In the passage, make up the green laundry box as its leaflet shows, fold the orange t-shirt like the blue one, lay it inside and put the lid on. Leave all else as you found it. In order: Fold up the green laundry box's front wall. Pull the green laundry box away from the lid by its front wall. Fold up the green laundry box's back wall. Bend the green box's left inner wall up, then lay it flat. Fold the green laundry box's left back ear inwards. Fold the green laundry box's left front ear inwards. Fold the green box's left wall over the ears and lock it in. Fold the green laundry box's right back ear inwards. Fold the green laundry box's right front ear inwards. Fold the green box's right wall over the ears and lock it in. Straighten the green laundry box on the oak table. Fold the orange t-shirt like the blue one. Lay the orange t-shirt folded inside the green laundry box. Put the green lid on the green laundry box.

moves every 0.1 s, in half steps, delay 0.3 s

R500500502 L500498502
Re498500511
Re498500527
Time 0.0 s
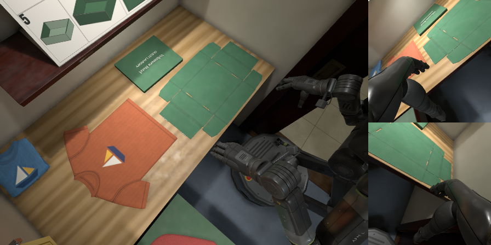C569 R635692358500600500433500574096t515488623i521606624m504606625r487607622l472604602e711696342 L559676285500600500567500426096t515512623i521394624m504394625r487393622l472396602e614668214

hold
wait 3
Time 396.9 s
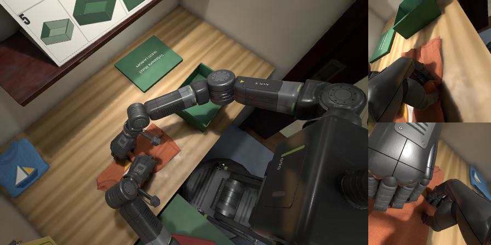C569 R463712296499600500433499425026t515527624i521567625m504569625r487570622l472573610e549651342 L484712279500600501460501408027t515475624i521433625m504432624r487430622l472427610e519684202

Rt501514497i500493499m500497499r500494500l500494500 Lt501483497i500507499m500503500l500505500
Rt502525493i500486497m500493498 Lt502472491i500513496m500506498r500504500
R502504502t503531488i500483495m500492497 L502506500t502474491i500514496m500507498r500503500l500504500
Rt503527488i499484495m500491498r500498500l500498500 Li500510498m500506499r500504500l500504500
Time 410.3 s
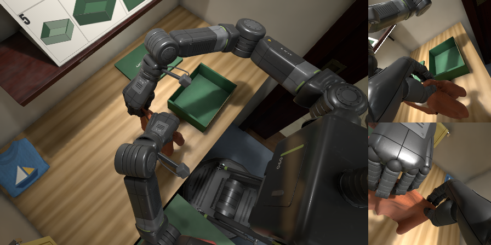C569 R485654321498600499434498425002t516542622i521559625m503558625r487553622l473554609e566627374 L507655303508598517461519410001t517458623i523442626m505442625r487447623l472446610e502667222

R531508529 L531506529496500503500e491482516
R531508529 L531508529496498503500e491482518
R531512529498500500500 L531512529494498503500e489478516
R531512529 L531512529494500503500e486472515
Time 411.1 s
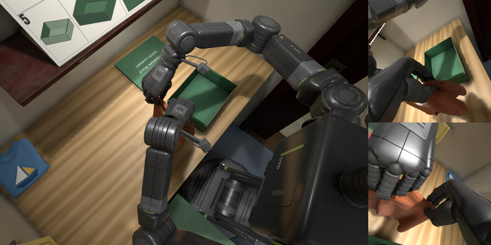C569 R497659333497600496434495425002t516542622i521559625m503559625r487553622l473554609e582631382 L518659315503599510460510409001t517458623i523442626m505442625r487447623l472446610e497659228

R531514527496500501500 L531514529494500503500
R529514528496500503500 L531512529496500503500
R529512528 L529512528496500503500
R529512528500500502500 L529512528496500503500
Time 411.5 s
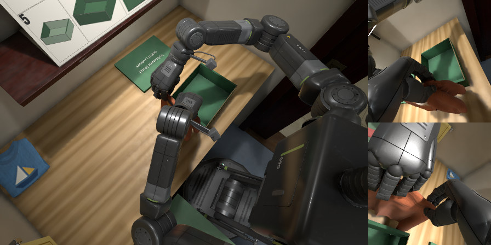C569 R503662339495600495434493425002t516543622i521559625m503559625r487553622l473554609e590633385 L524662321503600506460506409001t517458623i523442626m505442625r487447623l472446610e497656233

R529512528 L529514530497500505500
R527514528500500502500 L527514530
R527514530500500502500 L527514528499500504500
R527514530501500504500 L527514528497500505500e507486529
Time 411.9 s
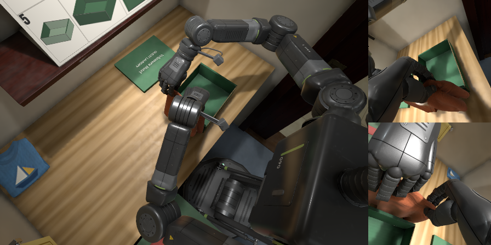C569 R508665345494600494434491426002t516543622i521559626m503559625r487553622l473554609e598634387 L530665327501600503460503408001t517458623i523442626m505442625r487447623l472446610e500656240

R527514528 L527512530497500505500e499472529
R527514528 L527512530497498505500e494464527
R525514530502500502500 L527514528e498464527
R527516530 L527518528498500502500e500466526
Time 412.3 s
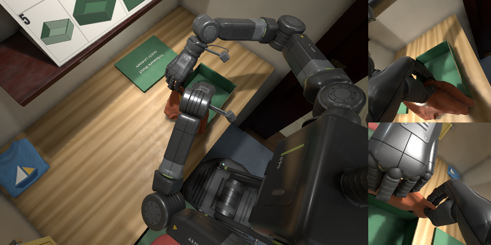C569 R514668352492599494434490425002t516543622i521559626m503559625r487553622l473554609e606634388 L535668334498600501460500408001t517458623i523442626m505442625r487447623l472446610e503655247

R527518530502500502500 L527520530498500502500e503466528
R527524530 L527522530499500504500e505468532
R527524530500500502500 L527522530e509468531
R527524530502500502500 L527522530498500502500e511470531
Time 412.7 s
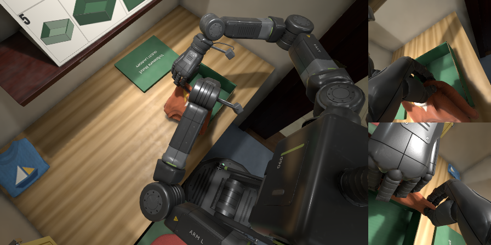C569 R519671358490599494434489425002t516543622i521559626m503559625r487553622l473554609e613634388 L540671340496600499460497408001t517458623i523442626m505442625r487447623l472446610e502648252

R525520528502500502500 L525520528498500502500e514470532
R517514517 L517514517e510480523
hold
hold
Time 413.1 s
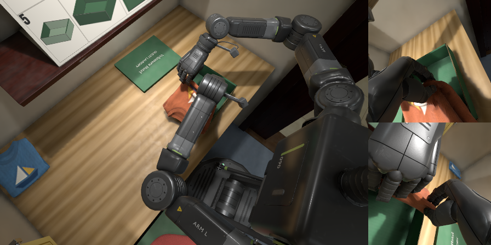C569 R524676365489599495434489425002t516543622i521559626m503559625r487553622l473554609e619633388 L546676347494600497460495408001t517458623i523442626m505442625r487447623l472446610e503641258

hold
hold
hold
R499496496 L500498498
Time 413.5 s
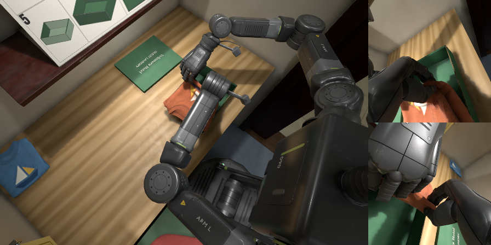C569 R526678367489599495434489425002t516543622i521559626m503559625r487553622l473554609e621633388 L548678349493600496460494408001t517458623i523442626m505442625r487447623l472446610e504639260

R499496494 L499496496
hold
hold
hold
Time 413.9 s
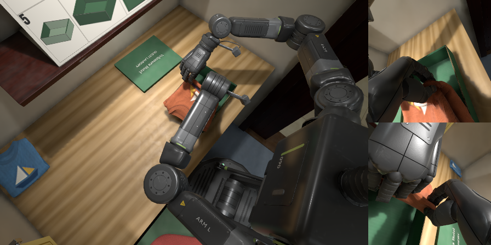C569 R526678367489599495434489425002t516543622i521559626m503559625r487553622l473554609e621633388 L548678349493600497460494408001t517458623i523442626m505442625r487447623l472446610e504639260

hold
R502500500 L502500500
R504502501500500502500 L504502501
R505504503 L507504503500500502500e503490508
R507504505 L507506505502500502500e501486508
R507506505502500502500 L507506505e501486508
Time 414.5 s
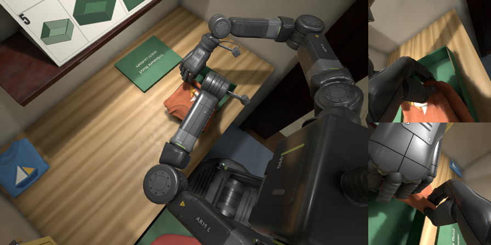C569 R526678367489599495435489425002t516543622i521559626m503559625r487553622l473554609e621633388 L547678349493600497460494408001t517458623i523442626m505442625r487447622l472446610e504639260

R507506505 L507506505e504490510
R507506505 L507504505500500502500
R507504505 L509506505
R507504507 L509506505502500502500
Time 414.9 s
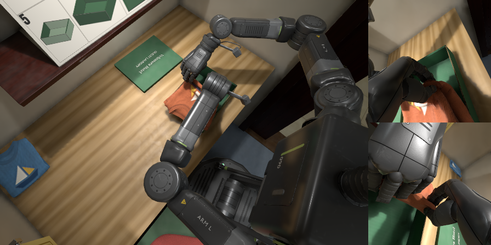C569 R527680368488599496435489425002t516543622i521559626m503559625r487553622l473554609e623633388 L548680350492600497460495408001t517458623i523442626m505442625r487447622l472446610e504637261

R505506507502500502500 L507506503
R505506505 L505506503
R505506505 L507506505
R507504505 L507506505502500502500
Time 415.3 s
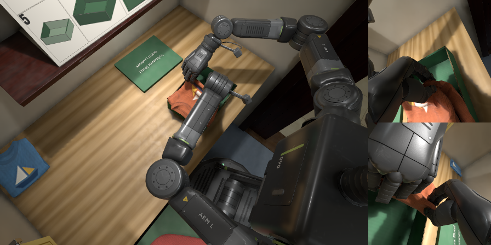C569 R528681370488599496435489425002t516543622i521559626m503559625r487553622l473554609e624633388 L550681352491600498460495408001t517458623i523442626m505442625r487447622l472446610e506636263

R507506505502502502500 L509504505
R507506505 L507504505
R507506505 L507504505
R507504505500500502500 L505506505500500502500
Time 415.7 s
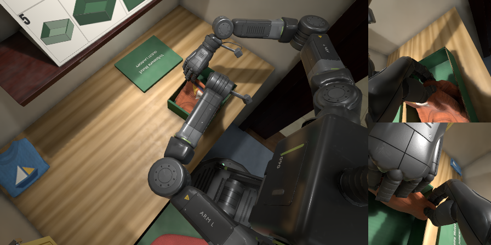C569 R529683371487599497435489425002t516543622i521559626m503559625r487553622l473554609e625633388 L551683353491600499461495408001t517458623i523442626m505442625r487447623l472446610e507637264

R507504505 L507506505
R507506505 L507506505502500502500
R507506505502500500500 L507506503
R505506505 L507506503
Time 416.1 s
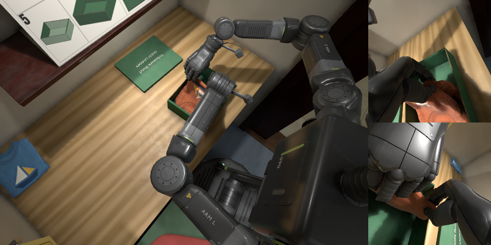C569 R530685373486599498434489425002t516543622i521559626m503559625r487553622l473554609e627633388 L552685355490600499461495408001t517458623i523442626m505442625r487447623l472446610e508638265

R505506505502500502500 L507506505
R507506505 L507506505500500502500
R507506505 L507506505
R507506503 L509506503502500502500
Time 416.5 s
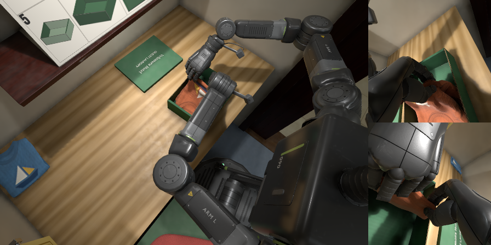C569 R532686374485599499435489425002t516543622i521559626m503559625r487553622l473554609e628633388 L553686356490599500461496408001t517458623i523442626m505442625r487447623l472446610e509639266

R507506503502500500500 L509506503
R507506503 L507506503
R507506505502500502500 L507506505
R507506505 L507506503500500502500
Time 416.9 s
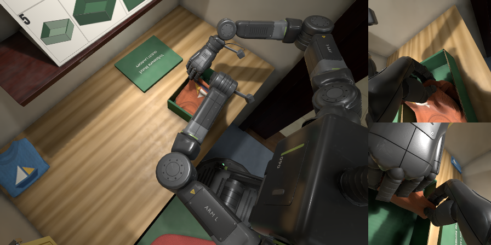C569 R533688376485599499435489425002t516543622i521559626m503559625r487553622l473554609e629633388 L555688358489599500461496408001t517458623i523442626m505442625r487447623l472446610e511640267

R507506505 L507506503
R507506503502500500500 L507506503e515512506
R507508503 L507506505
R507506503 L507506503502500502500
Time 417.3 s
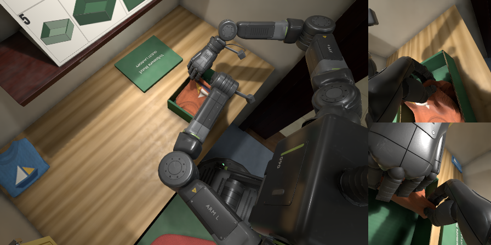C569 R534690377484599500435489425002t516543622i521559626m503559625r487553622l473554609e630633387 L556690359488599501460496408001t517458623i523442626m505442625r487447623l472446610e513640268

R507508505 L507506503
R507506505502500502500 L507508503
R507506503 L507506505
R507506503 L507506505
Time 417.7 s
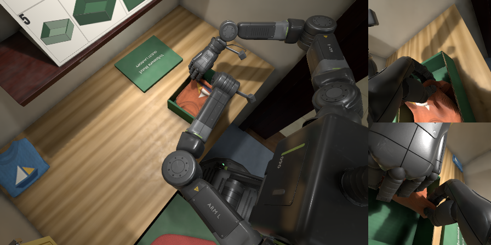C569 R535691378484599501435490425002t516543622i521559626m503559625r487553622l473554609e631632387 L557691360487599501461496408001t517458623i523442626m505442625r487447623l472446610e515642269

R507506503 L509506503502500502500
R507506505502500500500 L507506503
R505506505 L507506503
R505506503 L507506503
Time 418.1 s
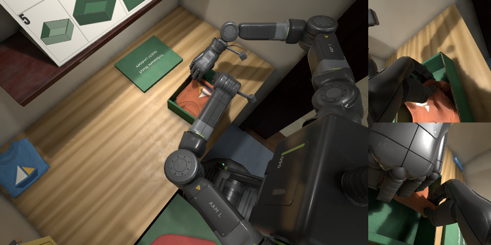C569 R537693379483599501435490425002t516543622i521559626m503559625r487553622l473554609e632632387 L558693362487599502461497408001t517458623i523442626m505442625r487447623l472446610e516643270

R504504501 L504504501
hold
hold
hold
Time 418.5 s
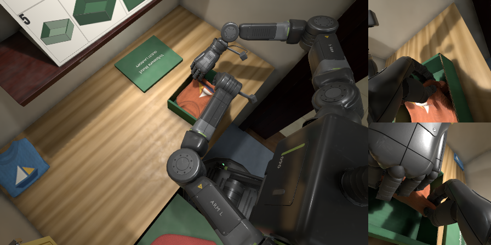C569 R538695381484599502435491425002t516543622i521559626m503559625r487553622l473554609e632632387 L559695363486599503461497408001t517458623i523442626m505442625r487447623l472446610e518644271

L502498498
R502500498 L504500497
R505504495 L508504497500498500500
R507506495 L510506496
R507506495502498500500 L510506496
R506506497 L506506497
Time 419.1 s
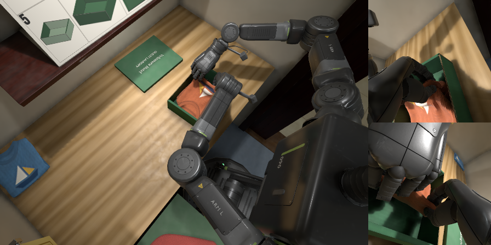C569 R538695381484599502435491425002t516543622i521559626m503559625r487553622l473554609e633632387 L560695363487599503461497408001t517458623i523442626m505442625r487447623l472446610e518644271

R502508498 L504510497
R500510500 L502510498
R500510500502500500500 L502510500
R502510500 L500510500e505496505
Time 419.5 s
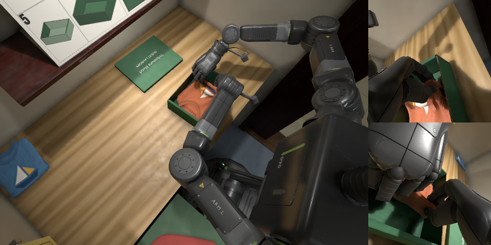C569 R539697380484599503435491424002t516543622i521559626m503559625r487553622l473554609e633632387 L562697363487599502461497408001t517458623i523442626m505442625r487447623l472446610e519645271

R502510500 L502510500e503492506
R502510500 L500506498
R502510500
R500510498502500500500
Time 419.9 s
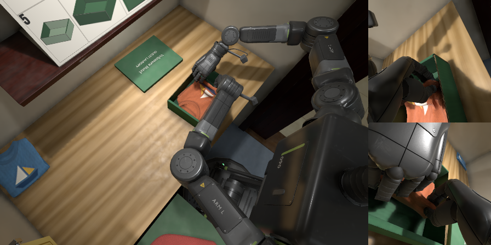C569 R540699381484599503435492424002t516543622i521559626m503559625r487553622l473554609e633633387 L562700363487599502461497408001t517458623i523442626m505442625r487447623l472446610e520646271

R500508498
hold
hold
L502498498
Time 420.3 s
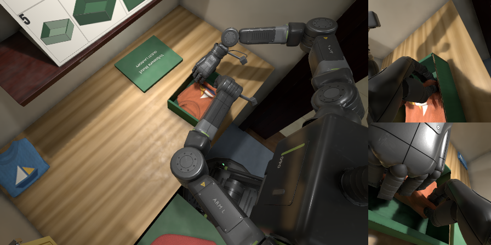C569 R540702381484599503435492424002t516543622i521559626m503559625r487553622l473554609e633634386 L562701363487599502461497408001t517458623i523442626m505442625r487447623l472446610e520645271

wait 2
R500496498t506537477 L499496496
Rt504528485i499480492m501491496r500503500l499503501 Lt503470483i497519491m499508496r500498499l500497500e506510499
R500496498t501506497i500495497m501500499r500509500l500508501 Lt500492496i498504497m499499499r500492499l499491500
Rt499487502i500506500m501508500r500514500l500513500 Lt499512501i499493499m499492500r501491499l500488500
Rt499483502i500508500m501508500r501512499 Lt500516501i501491500m500491500r501491499l500492500
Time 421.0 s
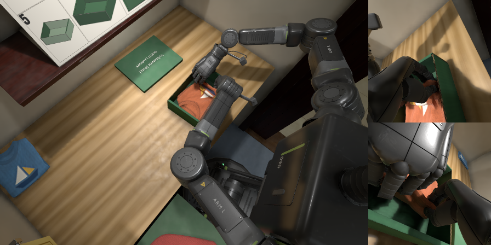C569 R540703381484599504435493424002t516542622i521559626m503559625r487553622l473554609e633634386 L562701363487599502461497408001t517458623i522442626m505442625r487447623l472446610e520645271

Rt499483502i500509500m500508500l500508500 Lt500517502i501491501m500492501r500492500l501492499
Rt500492501i500504500m500503500l500504500 Lt500508501i500496501m500497501
Rt500499500 Lt500502500
Ri500499500m500499500 Lt500499500i500501500m500501500
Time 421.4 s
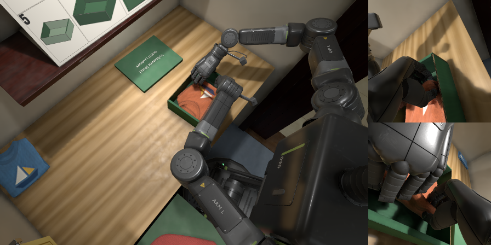C569 R540702381484599504435493424021t515530624i521566625m504566625r488567622l472567609e633634386 L562701363487599502461497408021t515470624i521434625m504434625r488436621l472435610e520647271

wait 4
R502488500 L499480496
R502478502 L497464496
R503470504 L498454498
R502470502 L497454496
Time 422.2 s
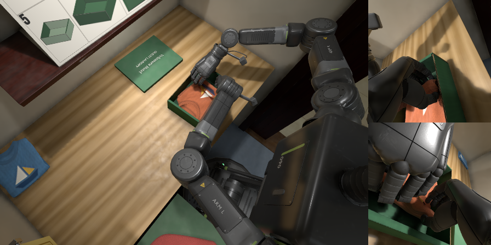C569 R540702381484599504435493424027t515526624i521568625m504568625r488568621l472570609e633634386 L562701363487599502461497408027t515474624i521433626m504433626r487432622l473430609e520647271

R504470501 L491452485503498491500
R504472501500500498500 L481448473505498483500
R500472502497502494500 L472448466506498477500e449488462
R498470502496502490500 L472448466506498477500e447476462
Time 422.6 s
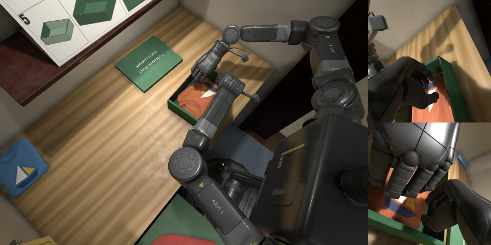C569 R540698382484599504435493424027t515526624i521568625m504568625r488568621l472570609e634632387 L561693363487599503461497408027t515474624i521433626m504433626r487432622l473430609e519643271

R497468505494502489500e487492504 L469460459508492485500e448480456
R497470507494504487500 L465474451507486493500
R497468507494504487500 L462480446508482497500
R499470504494504487500 L462482444508482497500e466520443
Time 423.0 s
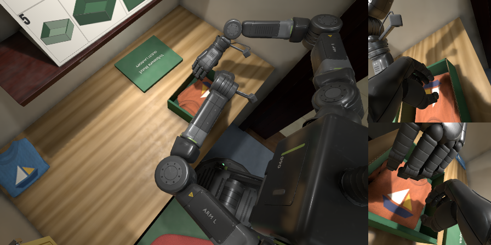C569 R541693383487599503435493425027t515526624i521568625m504568625r488568621l472570609e634631387 L557683358500600506463506407027t515474624i521433626m504433626r487432622l473430609e509641264

R497472505496508490500 L462482444508484499500e470524442
R496474503497512494500 L462482444506484499500
R497476505500516498500 L460482446506484499500
R497476505500518500500 L462480446508482499500
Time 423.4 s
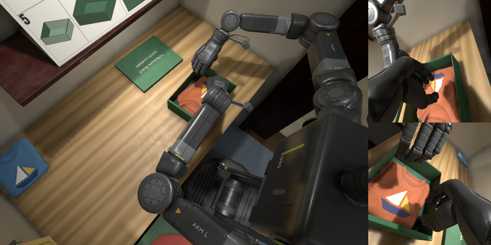C569 R541687384496600498432496426027t515526624i521568625m504568625r488568621l472570609e631630388 L550679348503599512474512404027t515474624i521433626m504433626r487432622l473430609e500642253

R495478505500520502500 L462482444508482499500
R495478505500520502500 L462482444508482499500
R497480505500518500500 L458486446508482499500
R497482505500518500500 L457490449508482499500
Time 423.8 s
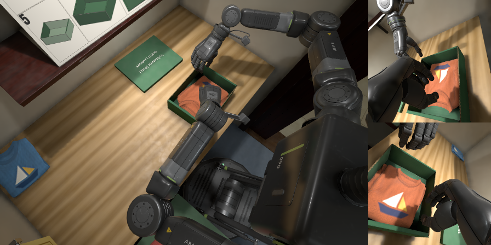C569 R540683385498600497425497434027t515526624i521568625m504568625r488568621l472570609e631629388 L542675338502598517485518403027t515474624i521433626m504433626r487432622l473430609e494645241

R495486505500516502500 L455492449506482501500
R497490505500516502500 L457494450506480501500
R497490505498516502500 L457494450508480501500
R497490505498516502500 L457494449508480501500e497506436
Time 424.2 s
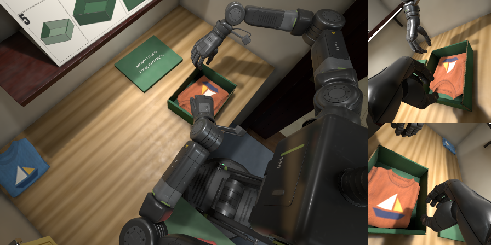C569 R539679387497600497417496444027t515526624i521568625m504568625r488568621l472570609e633627388 L534672328500597524497524403027t515474624i521433626m504433626r487432622l473430609e491648227

R495490505500516502500 L457496449508480501500e498502438
R497490505500516502500 L455494451508480501500e502504439
R497490505500516502500 L457496450508480501500e506508438
R497490507498516502500 L459492452506482501500
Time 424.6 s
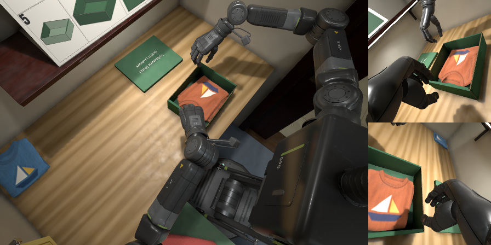C569 R538677388495600497412495454027t515526624i521568625m504568625r488568621l472570609e635625387 L525672318496596528510529405027t515474624i521433626m504433626r487432622l473430609e490650214

L474496468504488501500
R500496500500504500500 L485496484
R501498496500498500500 L502498498500500500500
hold
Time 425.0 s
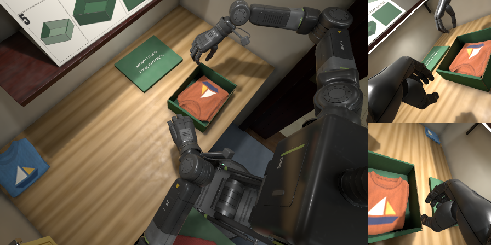C569 R537676390494600497407493464027t515526624i521568625m504568625r488568621l472570609e637624387 L517671309492594533523534409027t515474624i521433626m504433626r487432622l473430609e490651202

hold
hold
hold
Le507512503
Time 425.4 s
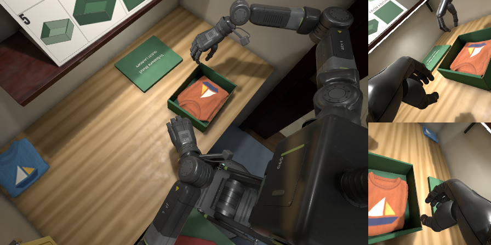C569 R537676390494600497407493464027t515526624i521568625m504568625r488568621l472570609e637624387 L517671309492594533524534409027t515474624i521433626m504433626r487432622l473430609e491651201

Le519540505
Le534564508
R500498498 Le545574513
Le549572514
Le554570517
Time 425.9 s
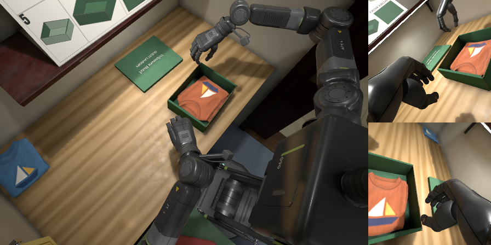C569 R537676390494600497407493464027t515526624i521568625m504568625r488568621l472570609e637624387 L517671308492594533523534409027t515474624i521433626m504433626r487432622l473430609e492654201

Le556570521
Le561566526
Le548548522
hold
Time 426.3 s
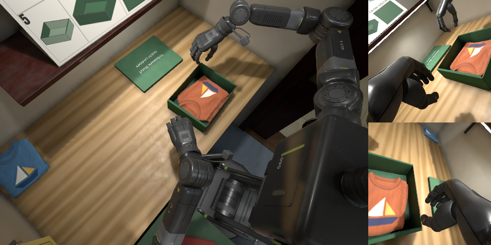C569 R537676390494600497407493464027t515526624i521568625m504568625r488568621l472570609e637624387 L517671309492594533523534409027t515474624i521433626m504433626r487432622l473430609e501668203

hold
hold
hold
Re502514498
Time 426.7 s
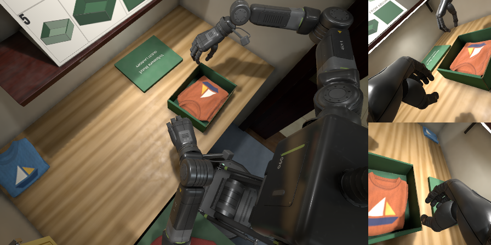C569 R537676390494600497407493464027t515526624i521568625m504568625r488568621l472570609e637624387 L517671309492594533523534409027t515474624i521433626m504433626r487432622l473430609e510678207

hold
Re499528496
R500496498502500500500e497530496
Re497538494
Re497542492
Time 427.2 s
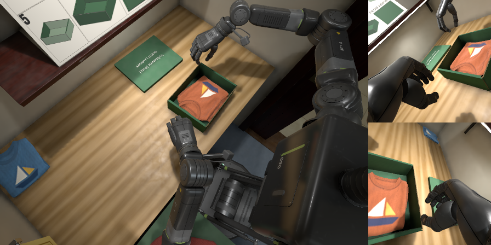C569 R537676390494600497407493464027t515526624i521568625m504568625r488568621l472570609e637626387 L517671309492594533523534409027t515474624i521433626m504433626r487432622l473430609e510677207

Re494552489
Re490556488
Re485562484
Re481568481
